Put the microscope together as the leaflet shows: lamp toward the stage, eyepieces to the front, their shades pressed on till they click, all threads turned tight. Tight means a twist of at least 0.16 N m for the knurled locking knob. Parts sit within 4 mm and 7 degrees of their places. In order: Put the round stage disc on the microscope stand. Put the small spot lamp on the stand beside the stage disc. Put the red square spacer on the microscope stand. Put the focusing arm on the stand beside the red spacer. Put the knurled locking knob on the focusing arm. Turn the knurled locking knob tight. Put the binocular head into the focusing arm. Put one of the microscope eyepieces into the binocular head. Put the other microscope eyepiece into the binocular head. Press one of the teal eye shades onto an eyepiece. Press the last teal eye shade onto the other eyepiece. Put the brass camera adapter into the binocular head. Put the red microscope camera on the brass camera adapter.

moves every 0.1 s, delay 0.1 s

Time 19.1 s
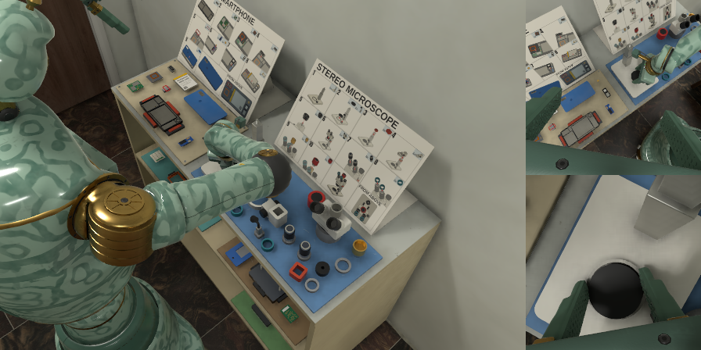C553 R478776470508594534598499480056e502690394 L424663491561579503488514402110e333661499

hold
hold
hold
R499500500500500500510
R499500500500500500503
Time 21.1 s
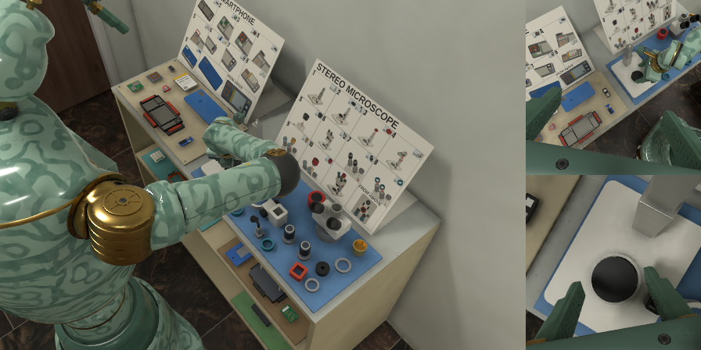C553 R479767465506591540599499488067e508684388 L424663491561579503488513402110e333661499

R507490484512488500496
R505492485513488501500
R505493486513488501497
R505494487513488501500
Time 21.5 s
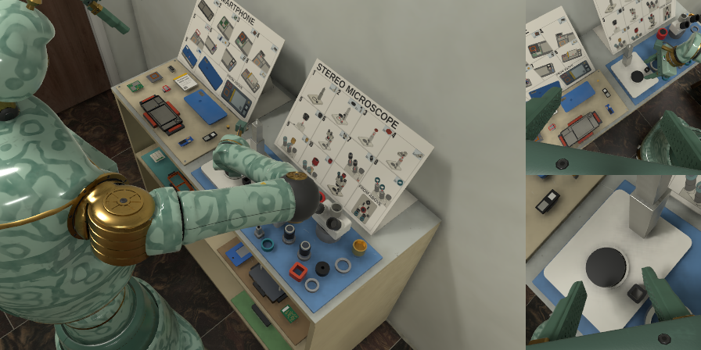C553 R481763459498582557600499505060e515685373 L424663491561579503488513402110e333661499

R504494487513488502497
R504494487513488503500
R504495486513488503497
R504495485512488503500
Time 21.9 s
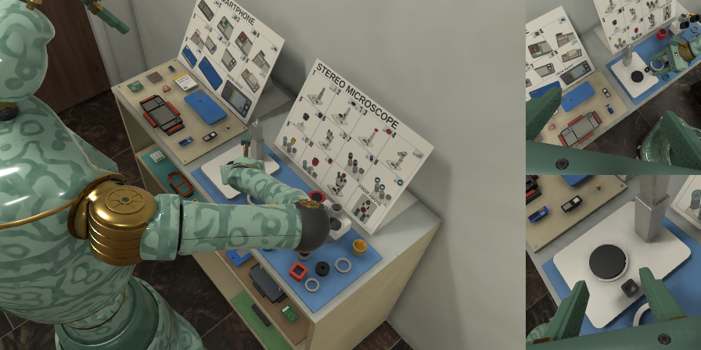C553 R483761453484570570597499523054e518686358 L424663491561579503488514402110e333661499

R504495484512487504496
R504495483511486505500
R505495481509486505495
R507495478507485504500
